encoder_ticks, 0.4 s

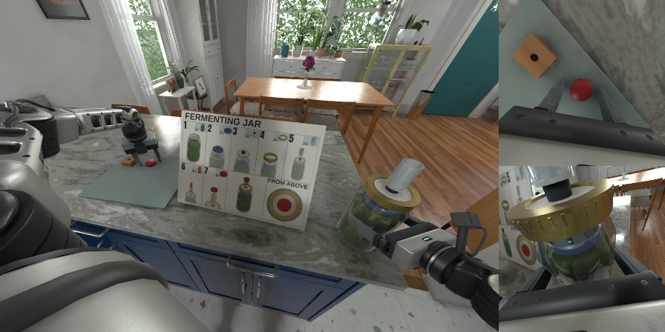R joints 72 60 -103 119 -20 -17 93, 476 -96 100, 65 68 -34, 72 -70 0, 103. L joints 87 79 -111 51 -78 65 -153, 366 686 27, 7 10 -99, 83 -56 0, 62. Torso joints 469. Base. Head 31 40. Camera 113 44 462, 65 40 -64, 52 -86 0
2863,2729,879,3402,1826,1852,3102,103,3040,2944,780,2626,1161,2788,306,62,469,0,0,2048,2403,2504

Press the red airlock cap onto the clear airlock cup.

2865,2729,878,3402,1829,1853,3103,93,3039,2943,780,2626,1162,2787,306,23,470,0,0,2048,2402,2503
